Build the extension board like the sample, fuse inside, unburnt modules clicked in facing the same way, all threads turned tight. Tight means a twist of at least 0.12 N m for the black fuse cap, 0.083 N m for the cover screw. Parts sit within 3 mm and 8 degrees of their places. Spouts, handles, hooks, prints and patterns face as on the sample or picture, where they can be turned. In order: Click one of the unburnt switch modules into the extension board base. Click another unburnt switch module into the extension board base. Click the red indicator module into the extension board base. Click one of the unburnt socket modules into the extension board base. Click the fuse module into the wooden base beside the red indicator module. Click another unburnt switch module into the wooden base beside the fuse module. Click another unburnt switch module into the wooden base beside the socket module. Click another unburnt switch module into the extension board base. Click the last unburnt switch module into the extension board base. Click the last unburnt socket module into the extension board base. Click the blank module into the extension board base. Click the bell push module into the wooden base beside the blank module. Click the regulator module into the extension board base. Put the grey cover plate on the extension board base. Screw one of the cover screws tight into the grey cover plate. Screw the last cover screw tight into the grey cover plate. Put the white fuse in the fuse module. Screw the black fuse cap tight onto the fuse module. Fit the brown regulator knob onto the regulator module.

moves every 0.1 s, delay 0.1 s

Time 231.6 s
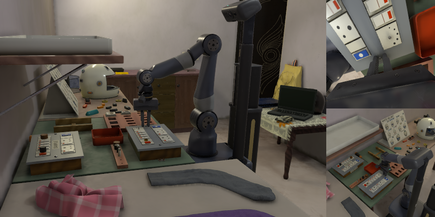C515 R480608585500600500408500462015e553513607

R500500500499441500500
R500500500500441500500
R500500500500441500500
R500500501500441500500
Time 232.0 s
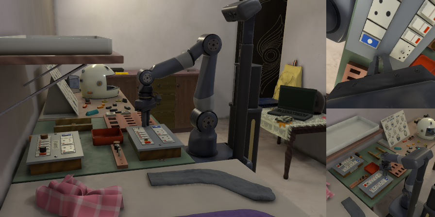C515 R480608585500600500471500404015e553513607

R500500501500440500500
R500500500500440500500
R500500500500440500500
R500500500500440500500
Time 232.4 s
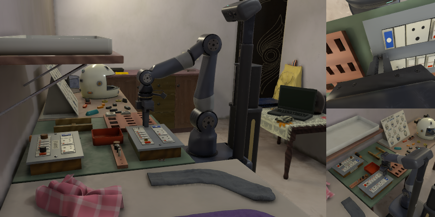C515 R480608585500600500556500417015e553513607

R500500501500441500500
R500500501500441500500
R500500501500441500500
R500500500500450500500
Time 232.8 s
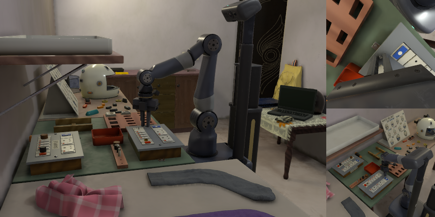C515 R480608585500600500600500491015e553513607

R500500500500472499500
R500500500500491500500
hold
hold
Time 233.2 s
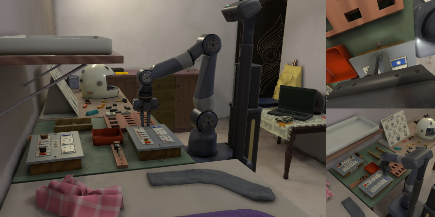C515 R480608585500600500596500527015e553513607

R500500500500501500485
hold
hold
R498500500
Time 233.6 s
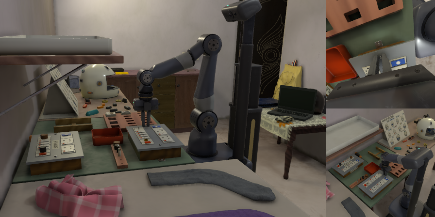C515 R480608585500600500597500526009e553513608

R498500500500509500500
R498500500500532500500
R498500500500551500500
R499500500500559500500
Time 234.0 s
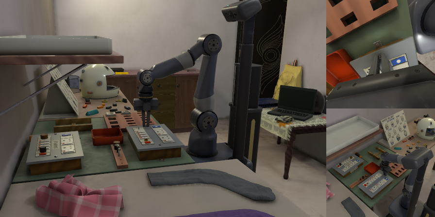C515 R480608585500600500600500496008e553513607

R499500500500560500500
R499500500500561500500
R499500500500561500500
R500500500500559500500
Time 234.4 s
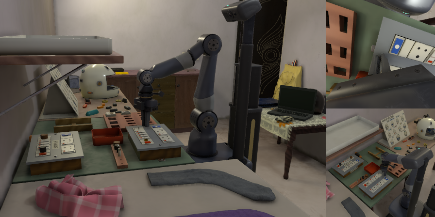C515 R480608585500600500559500420008e553513607

R500500500500559500500
R500500499500560500500
R500500499500560500500
R500500499500560500500
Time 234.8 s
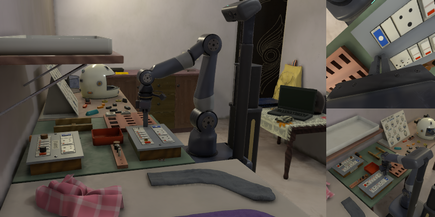C515 R480608586500600500476500403008e553513608

R500500498500561500500
R500500498500561500500
R499500498500559500500
R499500498500560500500
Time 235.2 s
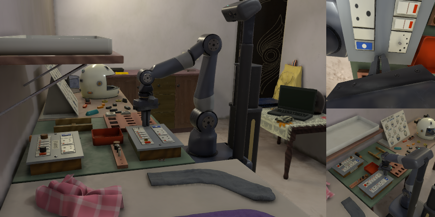C515 R480608586500600500409500458008e553513608

R499500498500560500500
R499500499500560500500
R499500500500560500500
R499500500500561501500
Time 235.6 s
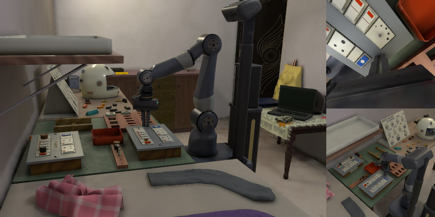C515 R480607585501600500410501543008e553513607

R500500500500552501500
R500500500500528500500
hold
hold
